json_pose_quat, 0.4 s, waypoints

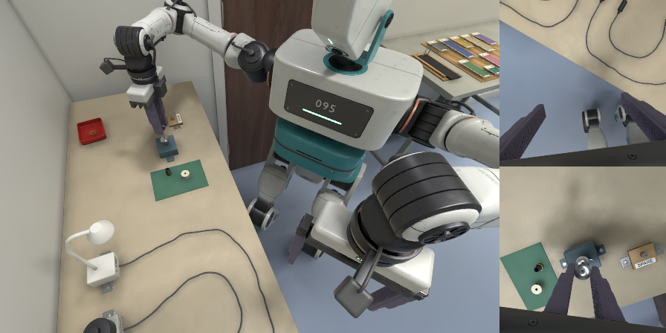R 293 -432 107, 0 0 -100, -93 -38 0, 27. L 485 151 215, 0 0 -100, 0 -100 0, 128. Base. Camera 658 76 654, -54 -29 -79, -51 86 4
{"right": {"position": [0.293, -0.432, 0.107], "rotation": [0.001, -0.830, 0.557, 0.000], "gripper": 0.027}, "left": {"position": [0.485, 0.151, 0.215], "rotation": [0.000, -1.000, 0.000, 0.000], "gripper": 0.128}, "base": [0.000, 0.000, 0.000]}

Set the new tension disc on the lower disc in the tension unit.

{"right": {"position": [0.293, -0.432, 0.083], "rotation": [0.002, -0.832, 0.554, -0.002], "gripper": 0.001}}
